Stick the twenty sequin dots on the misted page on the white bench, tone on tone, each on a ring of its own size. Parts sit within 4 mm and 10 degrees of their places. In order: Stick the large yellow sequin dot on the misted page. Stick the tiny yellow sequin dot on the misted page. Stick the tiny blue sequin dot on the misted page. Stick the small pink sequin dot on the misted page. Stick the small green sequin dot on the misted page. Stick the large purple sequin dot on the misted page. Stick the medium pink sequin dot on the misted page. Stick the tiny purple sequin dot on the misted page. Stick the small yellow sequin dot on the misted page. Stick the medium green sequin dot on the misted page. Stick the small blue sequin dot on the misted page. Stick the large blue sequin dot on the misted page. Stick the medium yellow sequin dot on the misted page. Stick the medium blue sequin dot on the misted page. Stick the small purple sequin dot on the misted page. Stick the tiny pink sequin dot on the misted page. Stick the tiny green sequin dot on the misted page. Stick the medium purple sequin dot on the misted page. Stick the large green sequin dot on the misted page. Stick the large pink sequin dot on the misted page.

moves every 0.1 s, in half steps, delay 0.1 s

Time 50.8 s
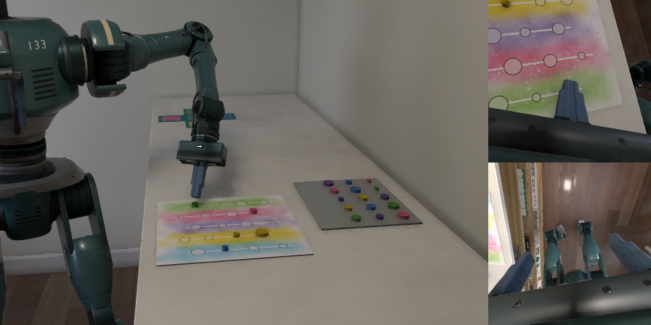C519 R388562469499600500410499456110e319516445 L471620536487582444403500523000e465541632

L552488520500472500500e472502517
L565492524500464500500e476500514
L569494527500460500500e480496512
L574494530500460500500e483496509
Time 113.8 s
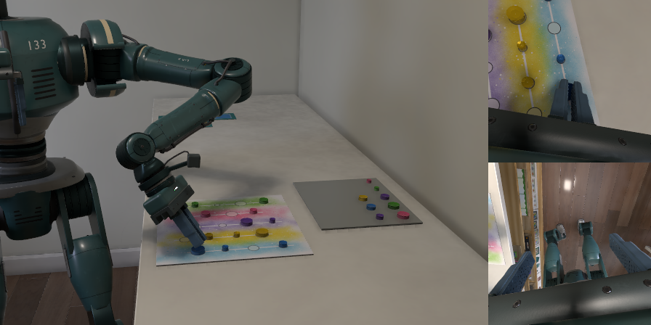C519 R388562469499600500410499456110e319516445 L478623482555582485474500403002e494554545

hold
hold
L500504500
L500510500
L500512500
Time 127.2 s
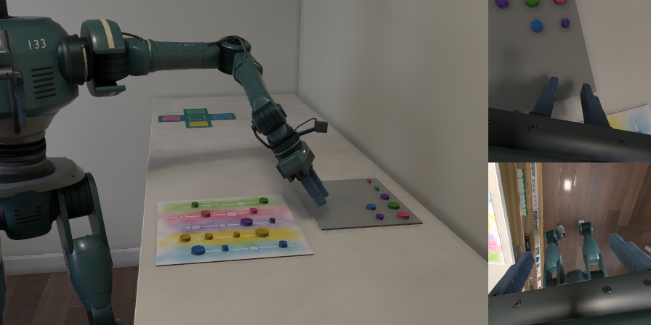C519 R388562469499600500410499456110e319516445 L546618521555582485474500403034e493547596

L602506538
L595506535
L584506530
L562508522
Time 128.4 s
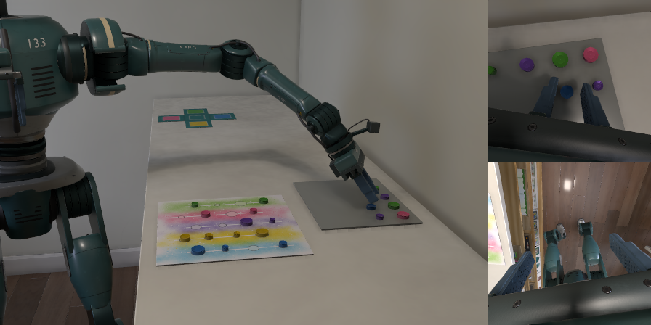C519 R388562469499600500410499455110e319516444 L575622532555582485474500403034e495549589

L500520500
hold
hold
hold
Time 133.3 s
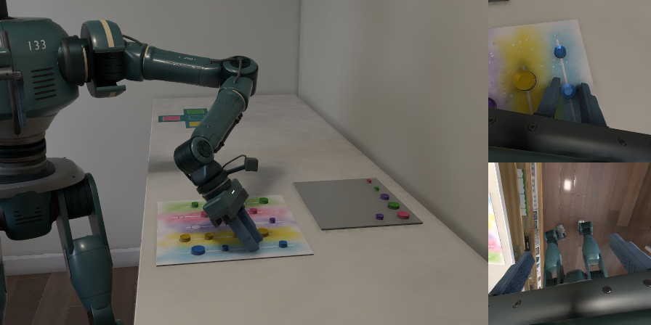C519 R388562469499600500410499456110e319517445 L506627485555582484473500404028e497555561

L500482502
hold
hold
L500500498500500500472
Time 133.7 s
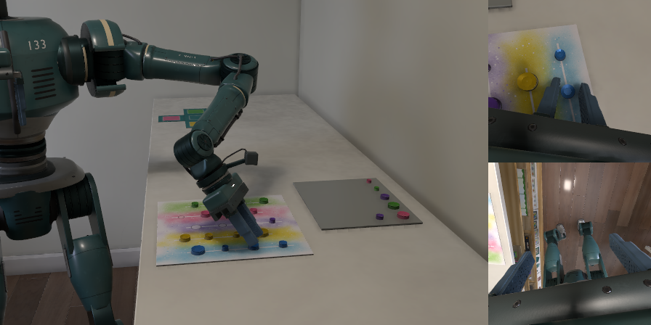C519 R388562469499600500410499456110e319516445 L506624486555582484473500404028e497554562

hold
L500500500
hold
hold
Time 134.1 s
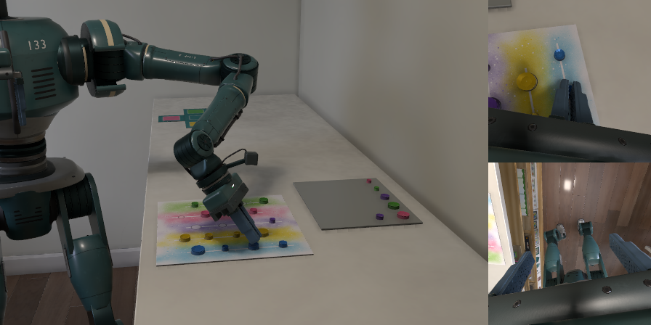C519 R388562469499600500410499456110e319516445 L506624485555582484473500404001e497554562

hold
hold
L500504500
L500510500
L500512500
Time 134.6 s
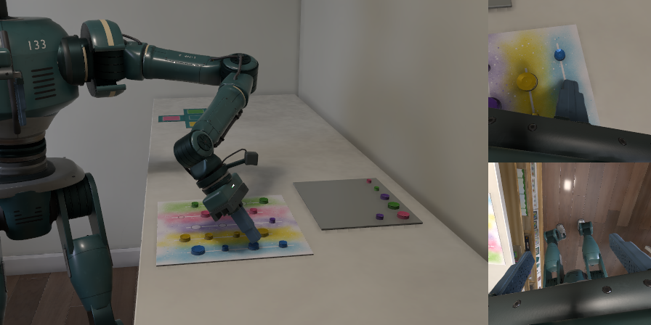C519 R388562469499600500410499456110e319516445 L506624486555582484473500404000e497554562

L500510500
L500510500
hold
L500500500
L502486500
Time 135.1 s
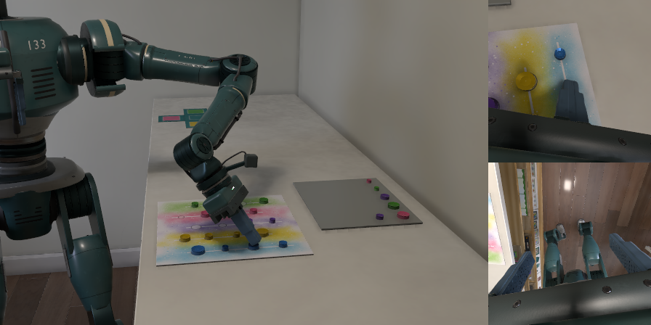C519 R388562469499600500410499456110e319516445 L506625486556582484474499404000e497554561

L513472506
L527466514500500500529
L549476524
L566486531
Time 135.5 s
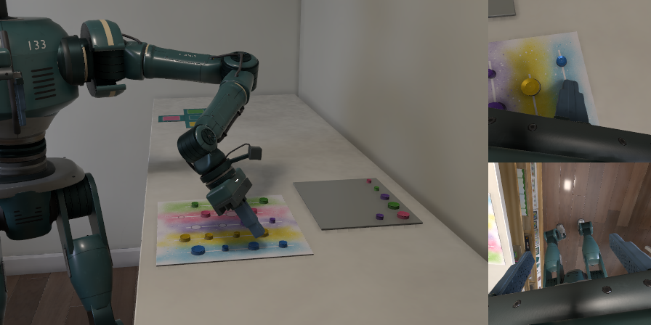C519 R388562469499600500410499456110e319516445 L508620487555582484473500404001e498552564

L582492539500498500500
L588492544
L593494545
L593496545
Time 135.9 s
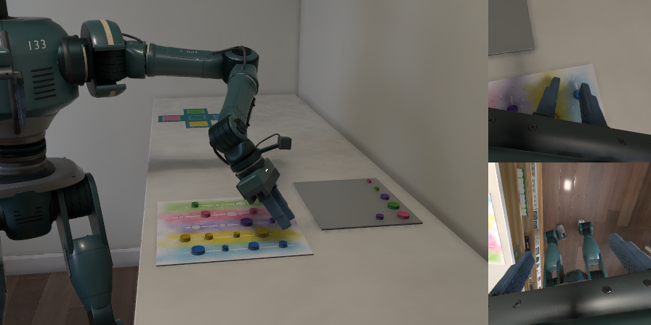C519 R388562469499600500410499456110e319516445 L522618493555582485474500403029e498551574

L593498545
L591500546
L591500546e499488516
L591500546e499492508
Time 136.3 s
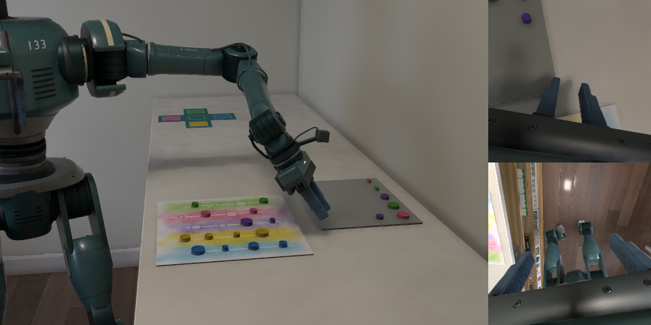C519 R388562469499600500410499456110e319516445 L544618503555582485474500403029e497550581

L593502545
L590506544502500500500
L584506539
L571506535
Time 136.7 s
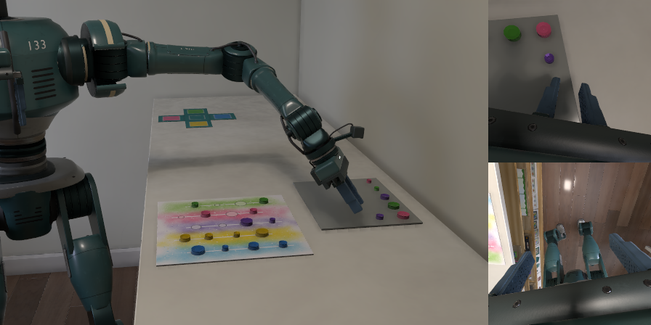C519 R388562469499600500410499456110e319516445 L564618513555582485474500403029e497549582

L553508526
L535508516
L516506510
L505502503
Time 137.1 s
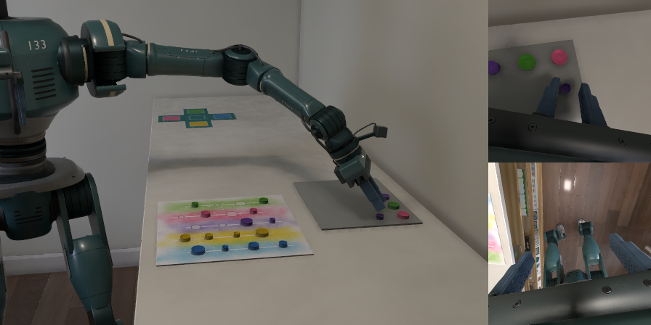C519 R388562469499600500410499456110e319516445 L576620518555582486474500403029e497551579

hold
hold
L499514496
L501526496
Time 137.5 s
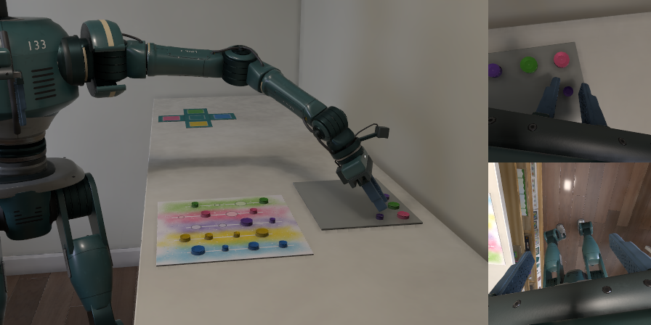C519 R388562469499600500410499456110e319516445 L577620519555582486474500403029e497551578

L502528498
L500520500
hold
hold
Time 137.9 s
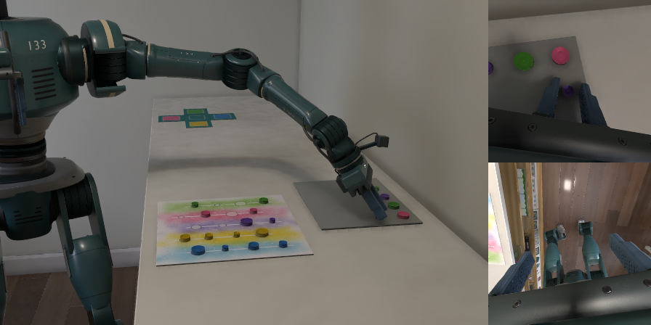C519 R388562469499600500410499455110e319516445 L577626518555582486474500403029e497553576

L500500500
L500500500500500500495
L500502500
hold
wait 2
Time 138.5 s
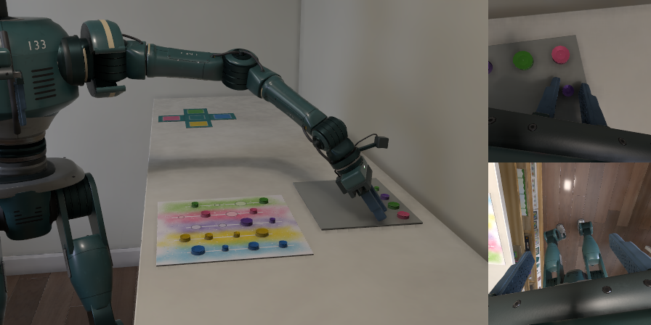C519 R388562469499600500410499456110e319516445 L577626518555582486474500403029e497553576

hold
L500500500500500500486
hold
hold
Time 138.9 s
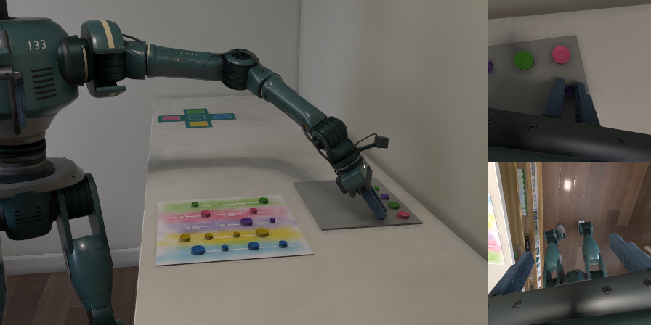C519 R388562469499600500410499455110e319516445 L577626518555582486474501403016e497553576

hold
L500494500
L500486500
L494476499
L478468500500498500500
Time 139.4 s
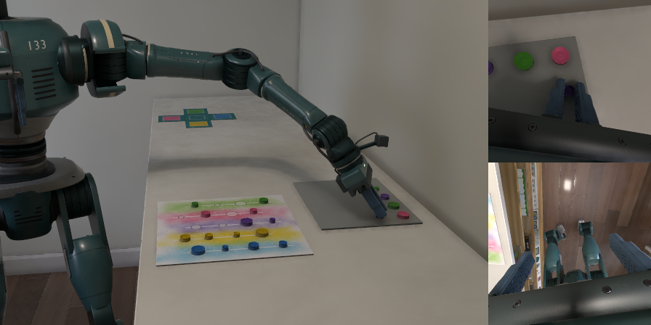C519 R388562469499600500410499456110e319516445 L577625518555582486474501403016e497552577

L457470499
L434480495500496500500
L415490492500494500500
L401494490498494500500
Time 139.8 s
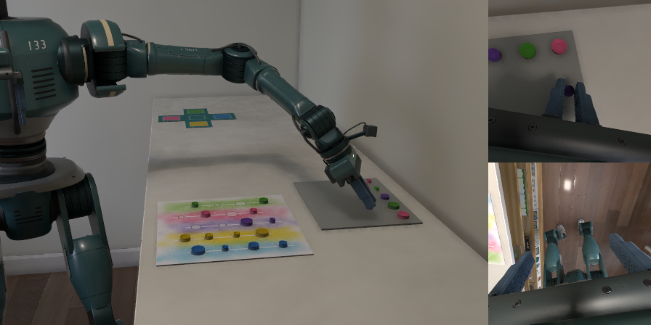C519 R388562469499600500410499456110e319516445 L568619518556582486476501403016e496550584

L393498492500494502500
L391500492500494502500
L393500492500494502500
L393500490500494500500
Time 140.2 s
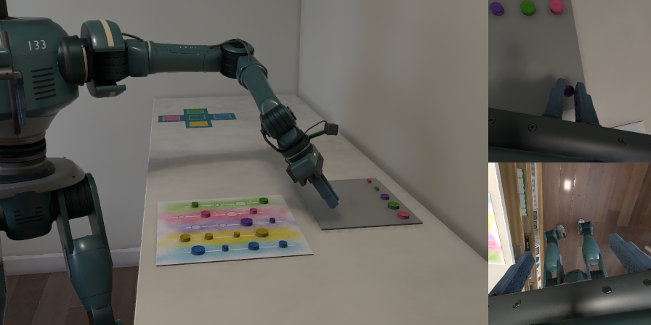C519 R388562469499600500410499456110e319516445 L546618516556582488480500402016e495548591

L393502492500494500500
L391504490500494502500
L391506490500494502500e509500478
L391506490500494502500
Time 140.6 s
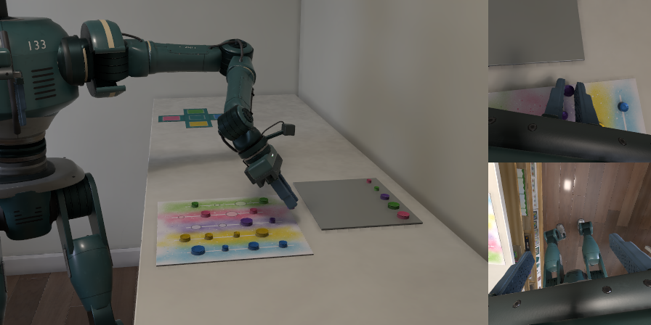C519 R388562469499600500410499456110e319516445 L523617514557582490484499401016e494549591

L393506490500494500500
L391510492502494500500
L397510491502494500500
L407510491
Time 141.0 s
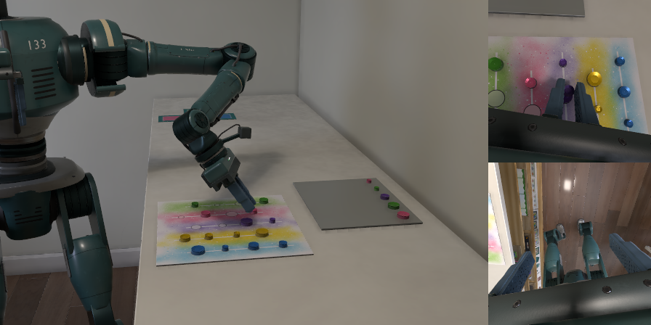C519 R388562469499600500410499456110e319516445 L501619513557582493488499401016e496550583

L426510494500496502500e505514446
L449510496e503506457
L471508497e499508472
L488504498e500504490
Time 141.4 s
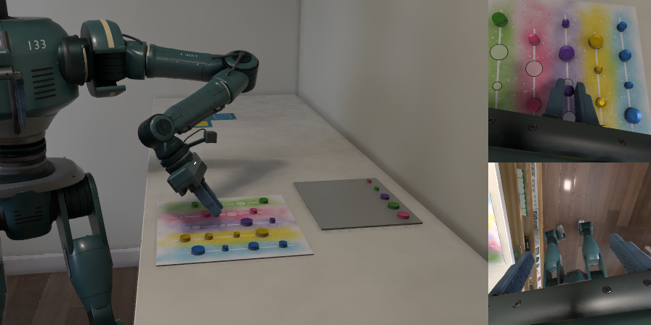C519 R388562469499600500410499456110e319516445 L485620512557582495491500400016e497554572

hold
hold
hold
L520508501
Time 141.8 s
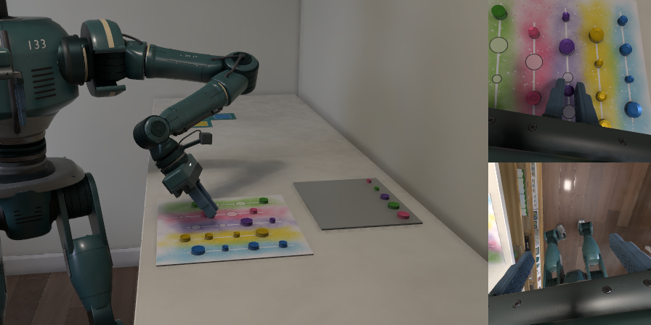C519 R388562469499600500410499455110e319516445 L483621512557582495491500400016e497554570

L537516502
L533520503
L518518501
L506516501
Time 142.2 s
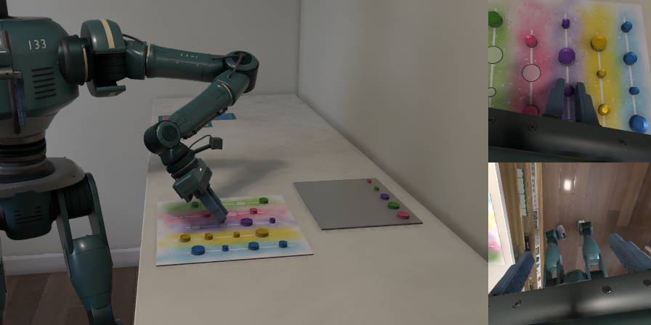C519 R388562469499600500410499456110e319516445 L489624512557582495491500400016e497554573

L502514500500500500510
L500510500500500500508
hold
hold
hold
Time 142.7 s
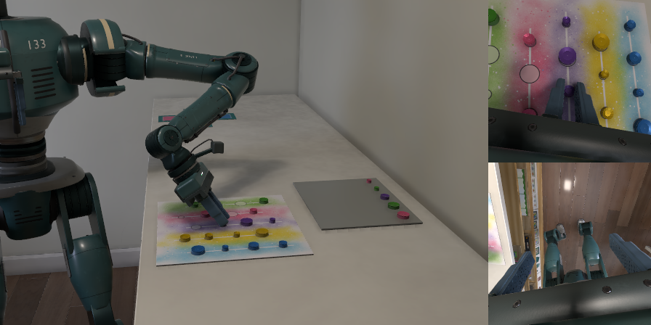C519 R388562469499600500410499456110e319516445 L489626512557582495491500400016e497555573

hold
hold
hold
L500498500
L500488500
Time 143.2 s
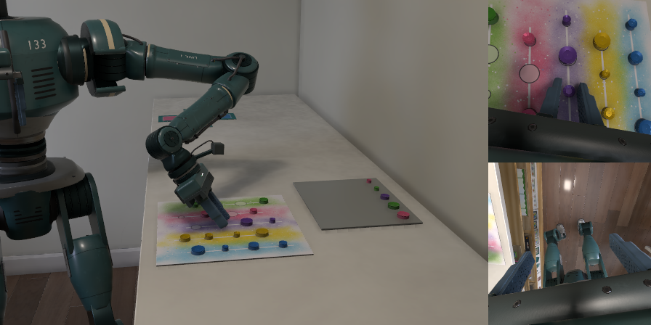C519 R388562469499600500410499456110e319516445 L489627512557582495491500400024e497555573

L500478500
L500482500
hold
hold
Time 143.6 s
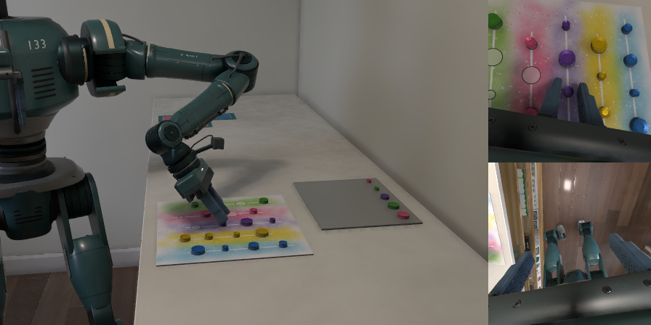C519 R388562469499600500410499456110e319516445 L489624512557582495491500400024e497554574

L500500498500500500476
hold
hold
hold
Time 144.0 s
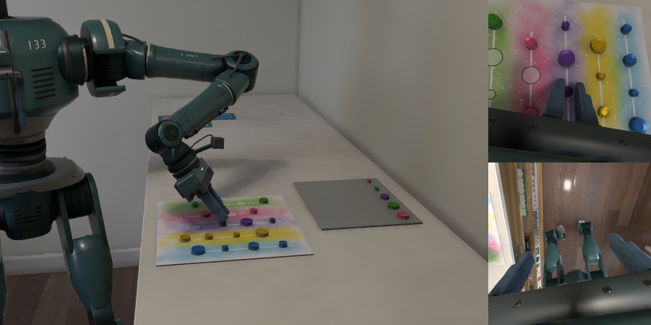C519 R388562469499600500410499456110e319516445 L489623512557582495491500400011e497554574

hold
hold
hold
L500504500
L500510500
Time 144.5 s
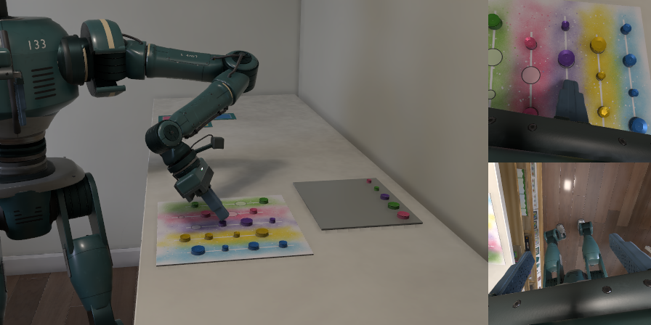C519 R388562469499600500410499456110e319516445 L489623512557582495491500400000e497554574

L500512500
L500510500
L502510500
hold
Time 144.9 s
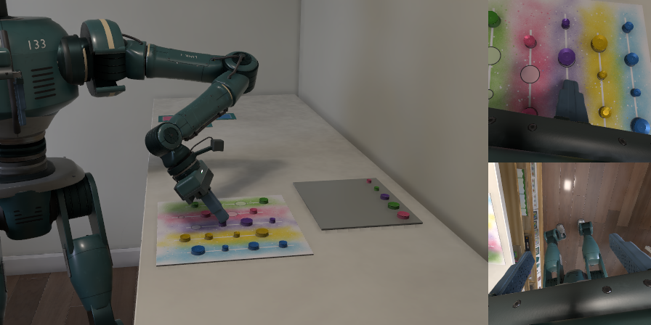C519 R388562469499600500410499456110e319516445 L489625512557582495491500400000e497554573

L502500502
L503486504
L514472510
L528468520500500500526
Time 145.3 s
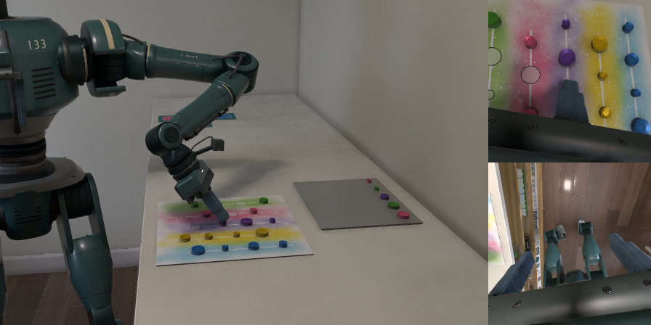C519 R388562469499600500410499456110e319516445 L489624512557582495491500400000e497554574

L550478534500502500500
L571486547500504500500
L585492559500504500500
L592492564500504500500
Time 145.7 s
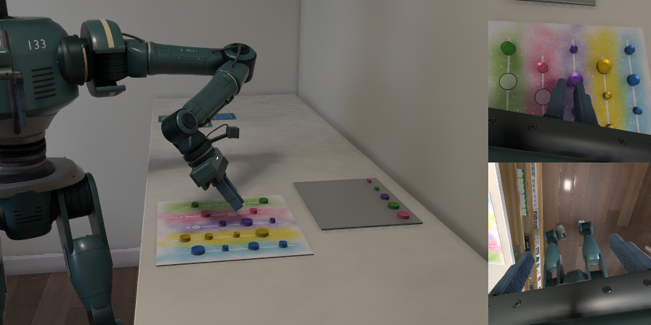C519 R388562469499600500410499456110e319516445 L499619518557582494490500401018e495550587

L594494565500506500500
L596496565500506498500
L596496567500506498500e464486565
L594498567500504500500e468492552
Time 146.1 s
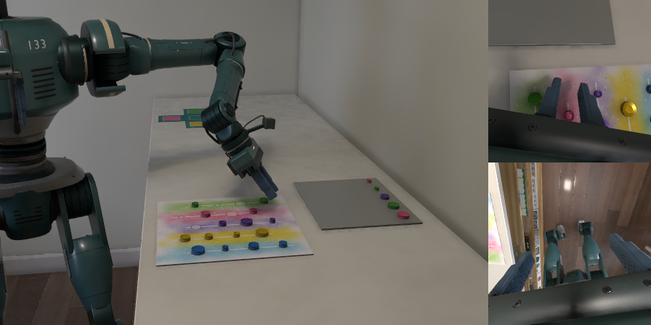C519 R388562469499600500410499456110e319516445 L519618532557582492486500401026e488545606

L594498565500504500500e472494541
L594498565500506500500
L594500565500506500500
L594500565500504500500
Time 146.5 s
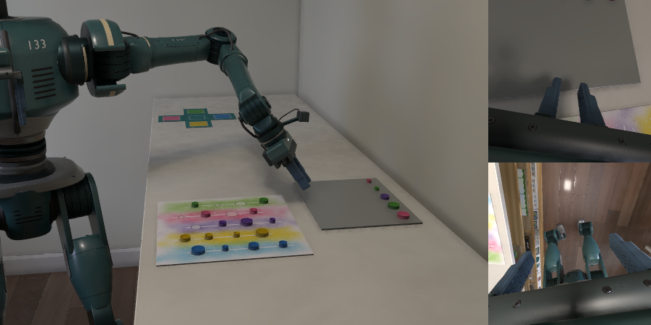C519 R388562469499600500410499455110e319516445 L539618545556582490482500402026e482543615

L594502565500504500500
L594502565500506498500
L594504565500506498500
L594504563500506500500
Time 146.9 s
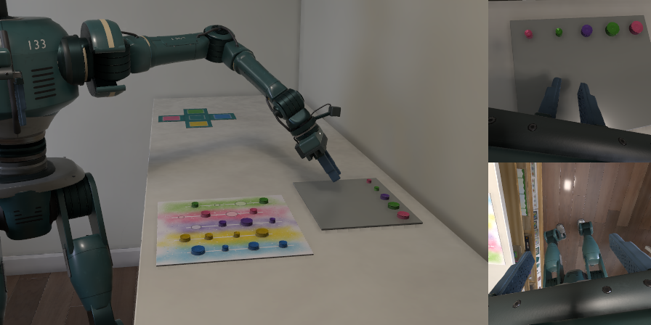C519 R388562469499600500410499456110e319516445 L557618557556582488480500402026e482542616

L587506558
L575508550502504500500
L553508536
L534508523
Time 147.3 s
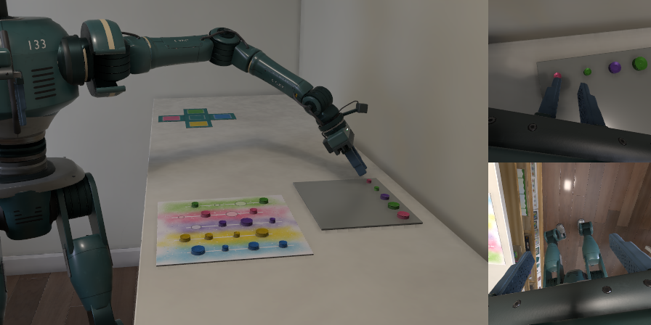C519 R388562469499600500410499456110e319516445 L578619571555582486476500403026e486543610

L516504511500502498500
hold
hold
L500502500
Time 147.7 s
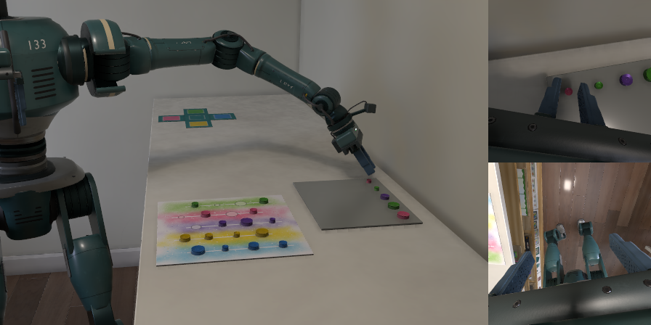C519 R388562469499600500410499456110e319516445 L583620574556582485474500403026e488545607

hold
hold
L499514496
L501528492
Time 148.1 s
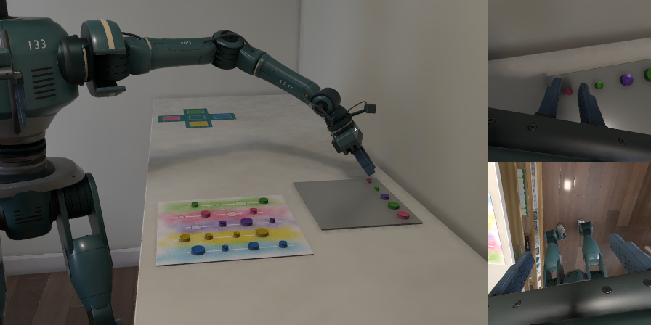C519 R388562469499600500410499456110e319516445 L583620574556582485475500403026e488545607

L501528494
L500520498
hold
hold
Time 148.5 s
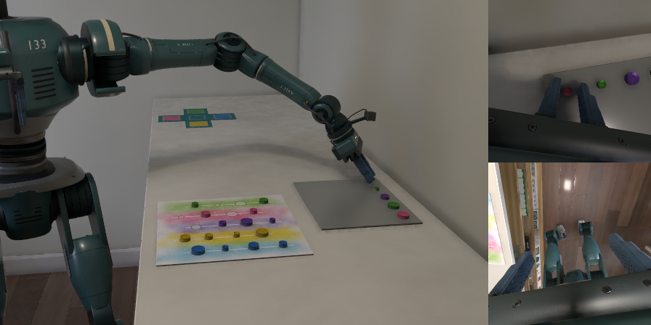C519 R388562469499600500410499455110e319516445 L583625573556582485475500403026e489546604

L500500500
L500502500500500502494
hold
hold
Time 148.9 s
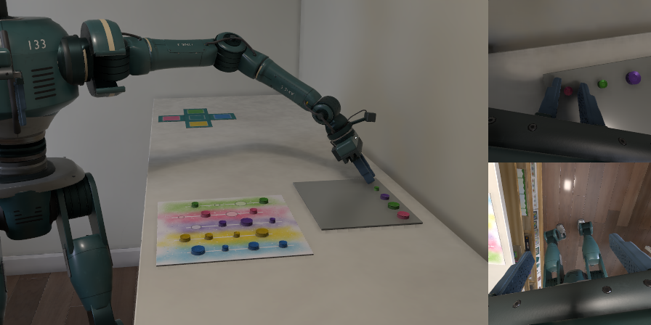C519 R388562469499600500410499456110e319516445 L583626573555582485475500403021e489546604

hold
L500500500500500500488
hold
hold
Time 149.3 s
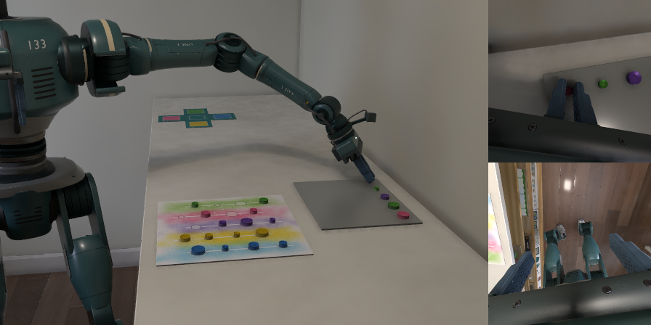C519 R388562469499600500410499456110e319516445 L583626574555582486475500403012e490546604

hold
L500496500
L500488500
L493476497500502500500
L480468491500508500500e483492533
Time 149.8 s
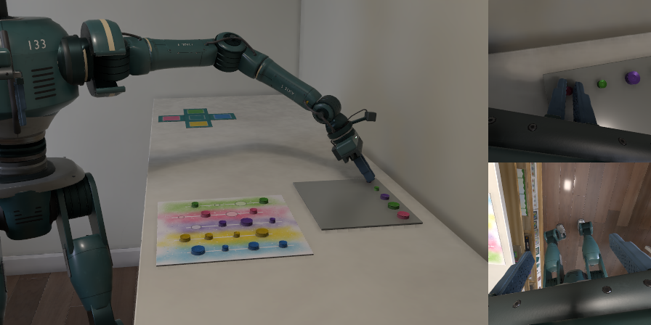C519 R388562469499600500410499456110e319516445 L583625573555582486475500403012e489546604

L459470485500516500500e471490547
L439482474500524500500e466490552
L421492467500530500500e462490553
L410496460500536500500e460484549
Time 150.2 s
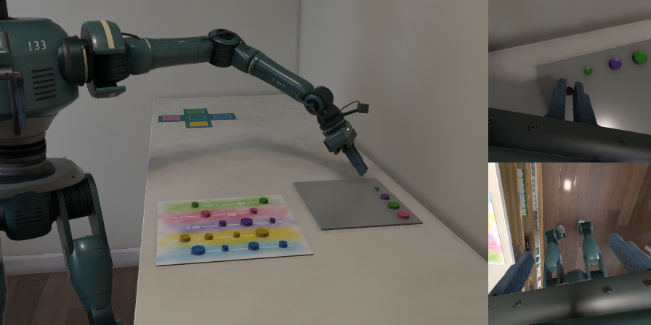C519 R388562469499600500410499455110e319516445 L575619570554582480464500407012e484544613

L404496459500538500500e461486545
L400496458500538502500e464488539
L400498458498540502500e465490534
L400500458498540502500e465490532
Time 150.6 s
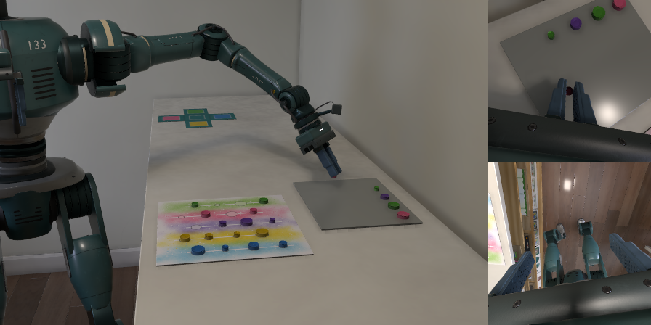C519 R388562469499600500410499456110e319516445 L555618562547582467442501419012e476541622

L400500458500538502500e468492528
L400500458500538500500e471494523
L400500458500540500500e478494516
L400502458500540502500e482494513
